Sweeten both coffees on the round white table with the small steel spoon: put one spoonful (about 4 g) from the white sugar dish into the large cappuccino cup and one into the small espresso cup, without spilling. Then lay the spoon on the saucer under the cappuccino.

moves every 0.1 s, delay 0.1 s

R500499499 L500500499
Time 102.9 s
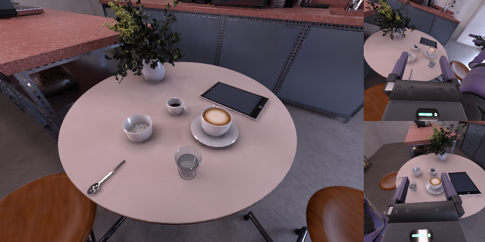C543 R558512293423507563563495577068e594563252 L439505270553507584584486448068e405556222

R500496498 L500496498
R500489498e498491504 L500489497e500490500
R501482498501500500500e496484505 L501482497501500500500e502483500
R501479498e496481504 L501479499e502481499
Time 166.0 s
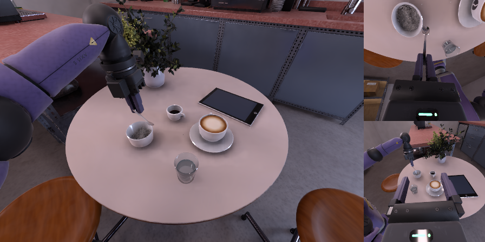C542 R558513294423507563563495577068e593565256 L472562326510599495595489472006e448529278

L475512495501507509500
L485509496500504505500
L493505497500502502500
L498502498500501501500
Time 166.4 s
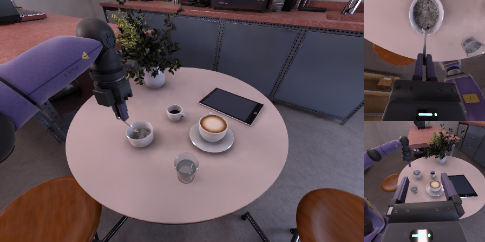C543 R555512293423507563563495578068e590564255 L460565324499600495593499464006e439530275

L499500498
hold
hold
hold
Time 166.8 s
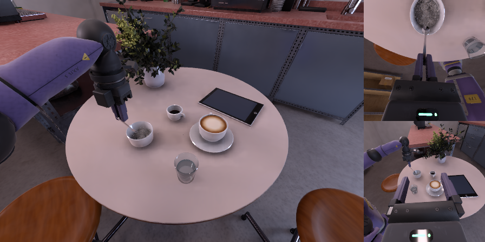C542 R559513294423507563563495577068e593565256 L463567325498600495593500463006e442531277

L499499497
hold
hold
hold
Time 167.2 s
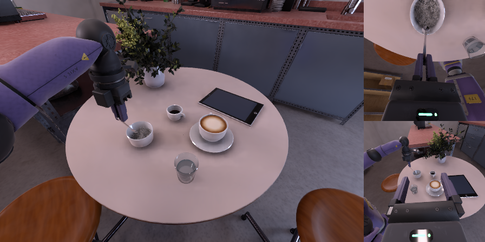C542 R559513294423507563563495577068e593565256 L463567325498600495593500463006e442531277

L500506497
L500514497
L499520497
L499522497
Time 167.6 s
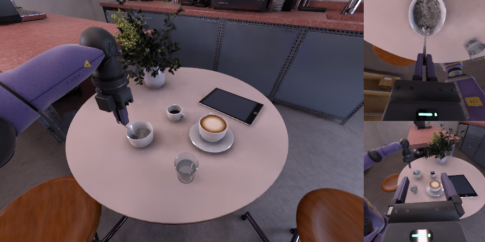C542 R559513294423507563563495577068e593565256 L463571325498600495593500463006e441533277

L500519498502500499500
L500515499504500498500
L499512499508500497500
L499508498512500495500
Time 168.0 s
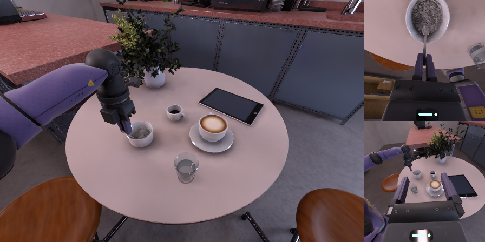C542 R559513294423507563563495577068e593565256 L463579325500600499593500463006e439538276

L499507497514500494500
L499506497515500494500
L499506499514500494500
L500506500513500495500
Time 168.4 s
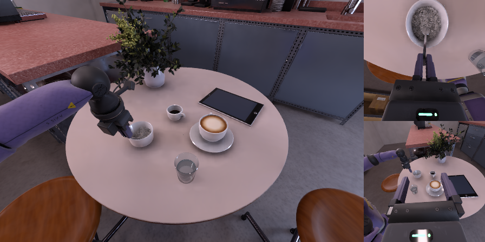C543 R555512293423507563563495578068e590564255 L460581323508598521593500463006e425541268

L501506501511500495500
L501505501510500495500
L500505502511500496500
L500504502511500496500
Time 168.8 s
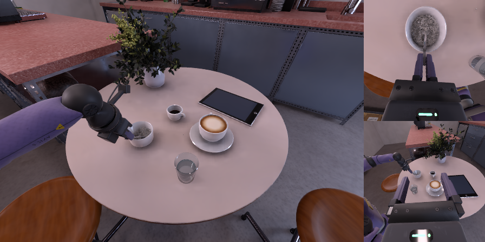C543 R555512293423507563563495578068e590564255 L460584325515592537593500463006e419545263

L500503501512500495500
L500501500512500495500
L499500498512500495500
L498499496513500495500
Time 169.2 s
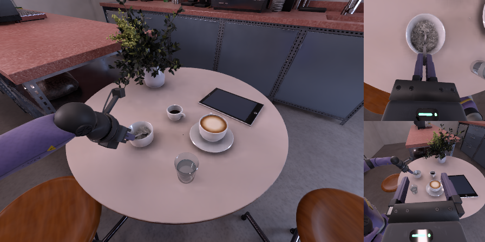C543 R555512293423507563563495578068e590564255 L460585325521583552593500463006e415549258

L498499495513500495500
L498499495512500495500
L498498495510500496500
L498495494507500497500
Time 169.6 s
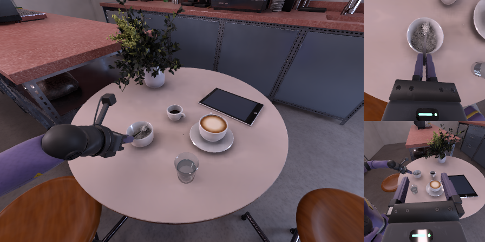C543 R555512293423507563563495578068e590564255 L460585324526570567593500463006e411552250

L497492493504500498500
L496491492502500499500
L496492492506500498500
L497494493511500496500
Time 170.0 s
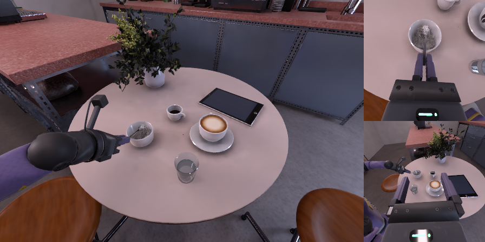C543 R555512293423507563563495578068e590564255 L459582321528564571593500463006e408552246

L501495496512501495500
L506493502511501495500
L511490511509501496500
L516489517507502497500
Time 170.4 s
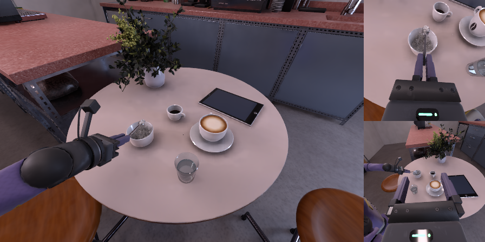C542 R559513294423507563563495577068e593565256 L464580323533550580593500462006e410556242

L520491521505502498500
L521493524502502499500e517502528
L522495525501502500500e519499530
L523497525500503500500
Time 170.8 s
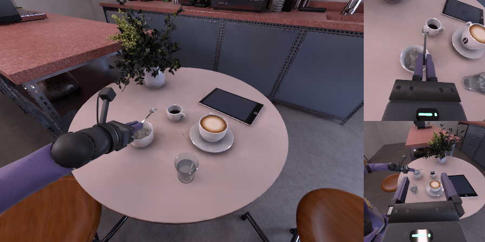C542 R559513294423507563563495577068e593565256 L471577332536544582591500459006e416558251

L523499525499503500500
L522500524498502500500
L519504520494501501500
L515508515489501501500
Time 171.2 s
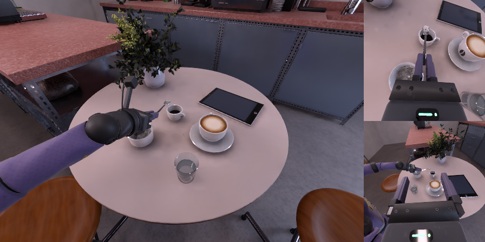C543 R555512293423507563563495577068e590564255 L479576343540547579590499456006e422557262

L509510508487501501500
L504509504488500501500
L502506501491500500500
L501504499495500500500
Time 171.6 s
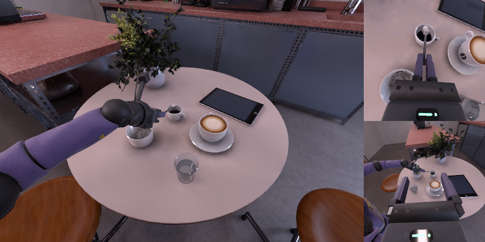C542 R558513294423507563563495577068e593565256 L486582349540561569589492456006e433553270

L500501499498500500500
hold
hold
hold
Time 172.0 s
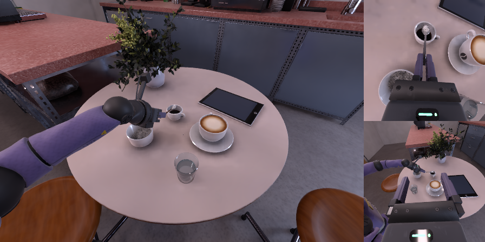C542 R559513294423507563563495577068e593565256 L486582349540563567589491456006e434553271

hold
L500499498497498497500
L501498498493496494500
L501497498490496491500
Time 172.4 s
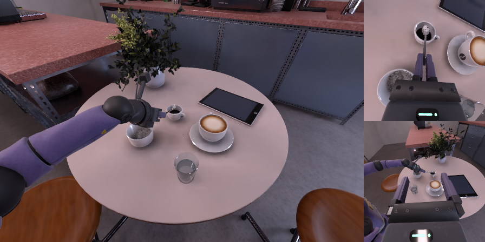C542 R559513294423507563563495577068e593565256 L486582349540564566590486458006e434553271

L501496499489495488500
L501496499488494488500
L501496498487494488500
L501496498487494487500
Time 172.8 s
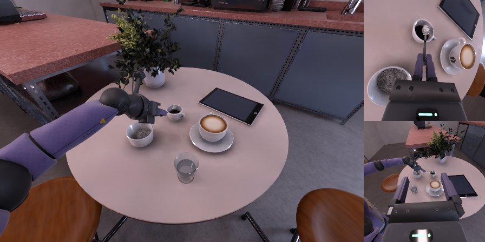C543 R555512293423507563563495577068e590563255 L484580348545567559589468468006e433551271

L501497499488494487500
L501497500489494488500
L500497500489494488500
L499497500489493487500
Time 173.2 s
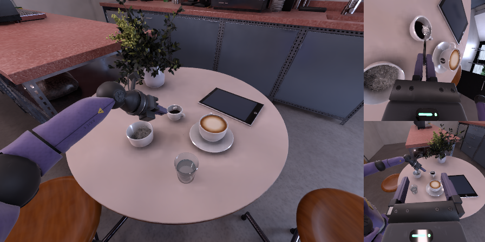C543 R555512293423507563563495577068e590563255 L484579348555568549582444486006e436551273

L499498499490492487500
L499497499490492487500
L499497499490492486500
L500498499491492486500
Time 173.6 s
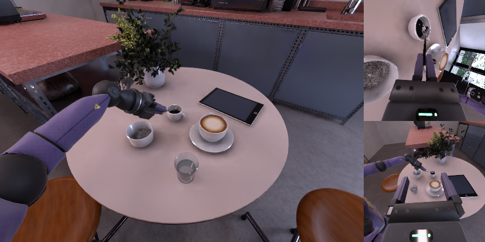C543 R555512293423507563563495577068e590563255 L484578349563563545569428505006e437552273

L499496499491493488500
L498485498493496495500
L497474496495499503500
L493471492495502510500
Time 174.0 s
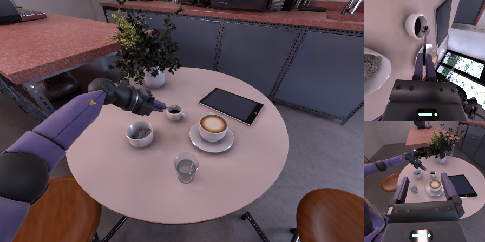C543 R555512293423507563563495577068e590563255 L484575349567560544558421519006e438551273

L489473488495505515500
L486481484495506517500
L485487482495506517500
L484491481495506517500
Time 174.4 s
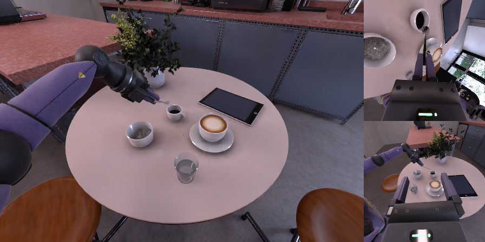C542 R559513294423507563563495577068e593565256 L483566346556575535574436521006e441541276

L484494480495506517500
L485496480495506517500
L485496481495506517500
L486497481495506517500
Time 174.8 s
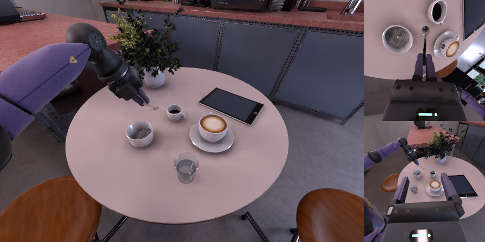C543 R555512293423507563563495578068e590563255 L472562337534591524590461518006e436534274

L486499480495506517500
L486501480495506517500
L487503480495506517500
L487507481495506517500
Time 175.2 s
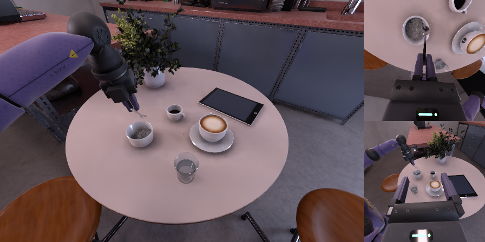C543 R555512293423507563563495578068e590564255 L467562329511598515599487511006e435530274

L488510482495506516500
L491510486496504512500
L494509490497503508500
L497505494499502504500
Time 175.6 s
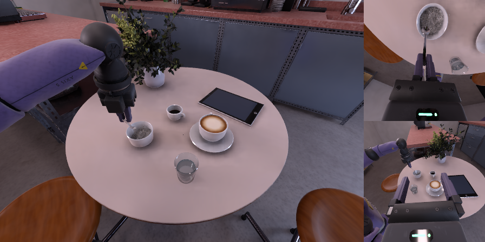C542 R559513294423507563563495577068e593565256 L466567324491599509600509504006e438530275

hold
hold
L499506498500499500500
L498514498500498499500
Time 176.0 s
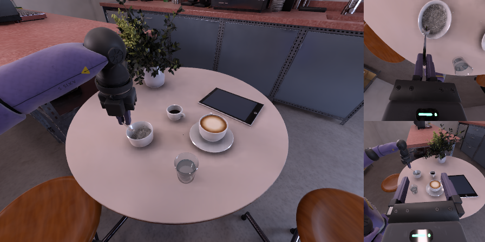C542 R559513294423507563563495577068e593565256 L465568323489599508599511503006e437531275

L497520498500498499500
L496522498500498499500
L497519500
L498513502500500499500
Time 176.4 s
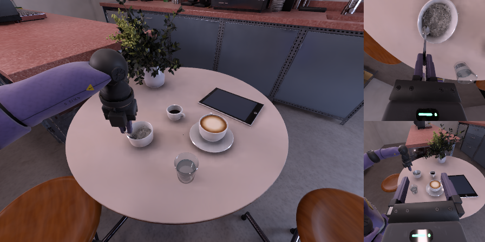C543 R555512293423507563563495577068e590563255 L461576322490599508599510506006e433534273

L498509502502505501500
L497507500506510502500
L496505499509513503500
L495504499510515503500
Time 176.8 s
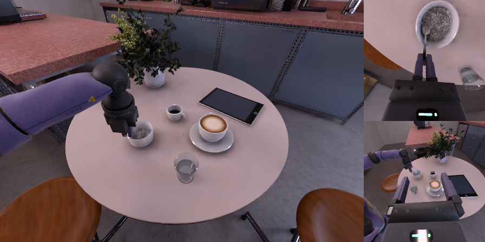C542 R559513294423507563563495577068e593565256 L463581324489598515599512497006e434537273

L496505500510515502500
L497505501511514500500
L499504500510513499500e488502491
L500504500509513498500
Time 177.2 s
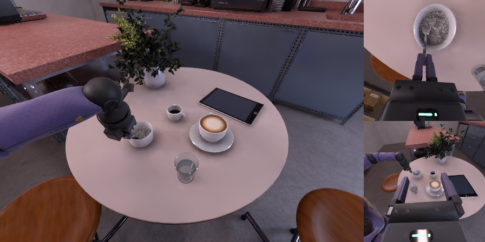C542 R559513294423507563563495577068e593565256 L462584325492594532596516477006e428539269

L500503500507511496500
L499503501505508493500
L500503501506503490500
L501503501507499488500
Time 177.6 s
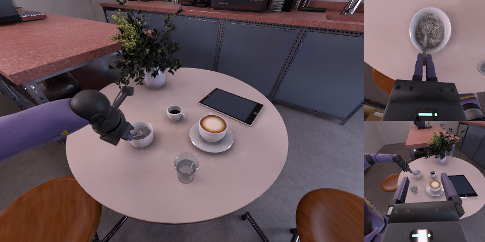C542 R559514294423507563563495577068e593565256 L462586326502591541593513465006e423541265

L501502500509496487500
L500501499510495487500
L498500496511497490500
L498498495512499493500
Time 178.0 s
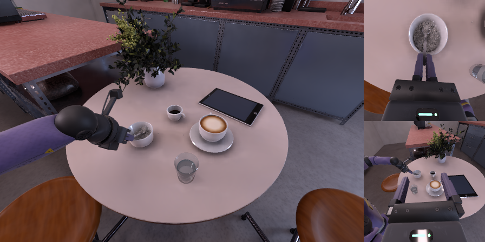C542 R559514294423507563563495577068e593565256 L463587326518582554596499471006e418545259

L498499495513499495500
L498499495512500496500
L499497494509500497500
L498494493506500498500
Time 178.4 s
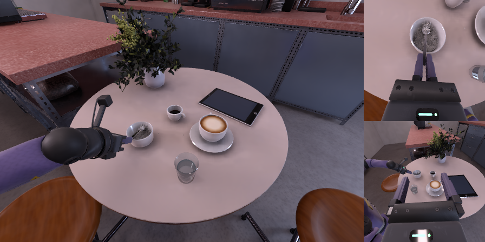C542 R559514294423507563563495577068e593565256 L462586325523569568596497471006e413549252

L498491493503500499500
L498491492503500499500
L497493492508500497500
L498495493513500496500
